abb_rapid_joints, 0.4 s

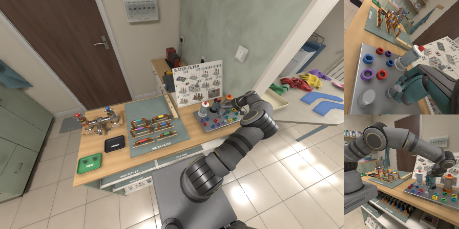R joints 77 60 33 63 9 71 -106, 392 -364 912, 1 1 -100, 71 71 1, 15, tips 13 23 104, 18 51 106, 3 50 104. Torso joints 579. Base. Head -19 51. Camera 11 133 1546, 60 -20 -78, -32 -95 0
MoveAbsJ [77.4,60.3,33.0,63.2,9.0,70.6,-105.9], vmax, fine, tool0;
g_MoveTo 14.6;
Set_thumb [13.0,23.0,104.2];
Set_index [17.9,50.6,105.7];
Set_middle [3.3,49.8,104.5];
Set_torso [578.8];
Set_base [0.0,0.0,0.0];
Set_head [-18.9,51.0];

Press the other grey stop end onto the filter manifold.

MoveAbsJ [77.3,60.5,33.0,63.3,9.0,70.2,-106.1], vmax, fine, tool0;
g_MoveTo 0.6;
Set_thumb [15.3,39.0,99.3];
Set_index [16.9,39.2,100.8];
Set_middle [3.8,44.7,102.4];
Set_base [0.0,-0.2,0.0];
